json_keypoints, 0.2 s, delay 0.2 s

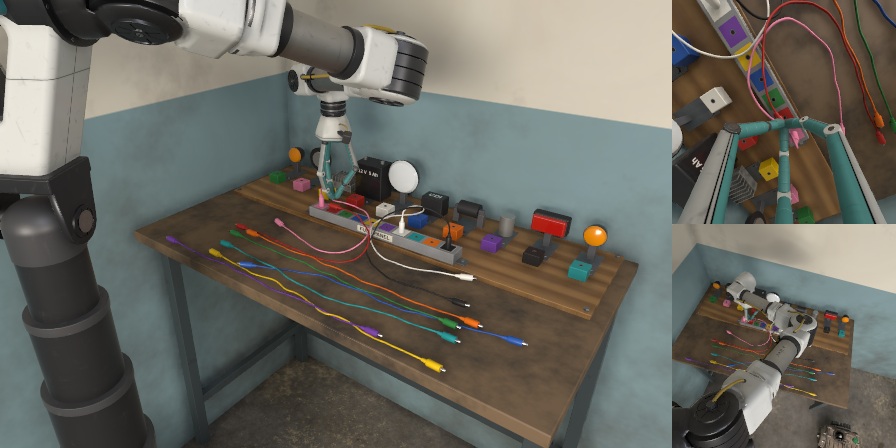R 588 -337 83, 0 0 -100, -1 100 0, 0, tips 0 -5 200, 4 3 200, -6 3 200. Base. Camera -589 -516 608, 88 13 -46, 14 -99 -1
{"arm": {"points": [587.6, -337.5, 202.5, 587.6, -347.4, 82.5, 587.5, -327.4, 82.5], "thumb": [0.0, -4.7, 199.7], "index": [4.2, 3.4, 200.4], "middle": [-5.6, 3.4, 199.9]}, "base": [0.0, 0.0, 0.000]}

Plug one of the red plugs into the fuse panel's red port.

{"arm": {"points": [586.6, -338.2, 192.9, 586.6, -348.1, 72.9, 586.5, -328.1, 72.9], "thumb": [0.0, 0.3, 197.7], "index": [-2.9, -0.6, 197.4], "middle": [1.2, -0.5, 197.4]}, "base": [0.0, 0.1, 0.000]}
